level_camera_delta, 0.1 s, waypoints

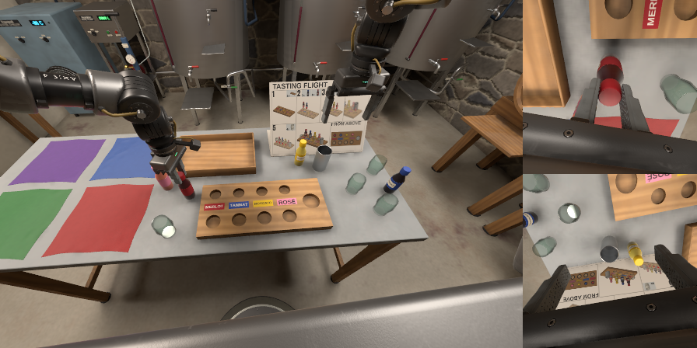R 235 311 463, 0 100 0, -99 0 -12, 110. L -266 492 394, 0 100 0, -15 0 -99, 26. Base. Camera 617, 0 77 63, 100 0 0

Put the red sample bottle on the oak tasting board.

R500500500 L504461499500463500492
